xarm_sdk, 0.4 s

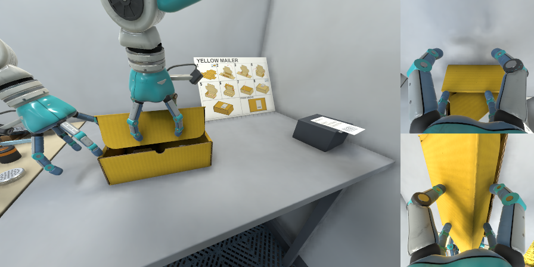R 471 101 950, 28 8 -96, -84 50 -20, 101, tips 0 -57 123, 57 0 123, 0 57 123, -57 0 123. L 437 272 895, 10 -34 -94, 50 83 -25, 112, tips 0 62 123, 62 0 123, 0 -64 123, -63 0 123. Base. Head 0 29. Camera 166 0 1085, 88 0 -48, 0 -100 0
right.set_servo_cartesian([471.0, 101.0, 949.9, -167.9, 12.3, -118.4])
right.set_gripper_position(679)
right.move_thumb(0.0, -56.6, 123.2)
right.move_index(57.4, 0.0, 123.2)
right.move_middle(0.0, 57.5, 122.9)
right.move_ring(-56.9, 0.0, 122.7)
left.set_servo_cartesian([437.0, 271.6, 894.6, -165.1, 14.5, 152.9])
left.set_gripper_position(758)
left.move_thumb(0.0, 61.8, 123.2)
left.move_index(61.7, 0.0, 122.9)
left.move_middle(0.0, -64.0, 122.6)
left.move_ring(-63.0, 0.0, 123.0)
base.move(0.0, 0.0, 0.0)
head.move(0.1, 28.7)

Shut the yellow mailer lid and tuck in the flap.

right.set_servo_cartesian([471.9, 101.2, 936.5, -167.0, 12.9, -118.2])
right.set_gripper_position(668)
right.move_thumb(0.0, -56.5, 123.2)
right.move_index(54.7, 0.0, 123.7)
right.move_middle(0.0, 55.6, 123.9)
right.move_ring(-57.1, 0.0, 123.0)
left.set_servo_cartesian([435.4, 273.2, 882.2, -166.7, 12.7, 152.4])
left.set_gripper_position(655)
left.move_thumb(0.0, 61.7, 123.3)
left.move_index(62.2, 0.0, 123.3)
left.move_middle(0.0, -39.0, 125.6)
left.move_ring(-49.0, 0.0, 125.0)
head.move(-0.1, 28.6)
